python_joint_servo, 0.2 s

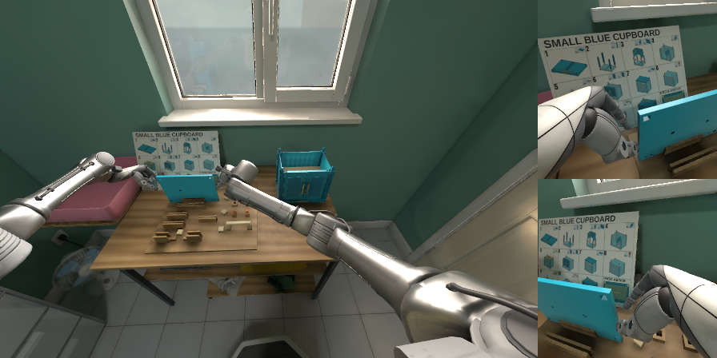R joints 49 6 -48 70 19 -49 81, 755 150 127, 5 62 -78, 100 -8 0, 11, tips 15 31 134, 16 69 136, 7 47 81, -11 44 72. L joints 50 56 -46 59 104 -47 -1, 776 426 129, -4 -50 -87, -100 8 0, 12, tips 15 -31 135, 16 -71 136, 7 -47 80, -11 -43 71. Torso joints 752. Base. Head -7 42. Camera 140 -7 696, 73 -9 -68, -12 -99 0
right.servo_j([0.853, 0.097, -0.829, 1.229, 0.327, -0.853, 1.408])
right.gripper.move(0.011)
right.move_thumb(0.015, 0.031, 0.134)
right.move_index(0.016, 0.069, 0.136)
right.move_middle(0.007, 0.047, 0.081)
right.move_ring(-0.011, 0.044, 0.072)
left.servo_j([0.870, 0.978, -0.802, 1.023, 1.812, -0.812, -0.010])
left.gripper.move(0.012)
left.move_thumb(0.015, -0.031, 0.135)
left.move_index(0.016, -0.071, 0.136)
left.move_middle(0.007, -0.047, 0.080)
left.move_ring(-0.011, -0.043, 0.071)
torso.move(0.752)
base.move(0.000, 0.000, 0.000)
head.move(-0.118, 0.738)

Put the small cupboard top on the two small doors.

right.servo_j([0.858, 0.083, -0.832, 1.204, 0.321, -0.841, 1.409])
right.move_index(0.016, 0.070, 0.136)
right.move_ring(-0.010, 0.044, 0.071)
left.servo_j([0.868, 0.968, -0.805, 1.021, 1.806, -0.804, -0.006])
left.move_index(0.016, -0.071, 0.135)
left.move_ring(-0.011, -0.044, 0.071)
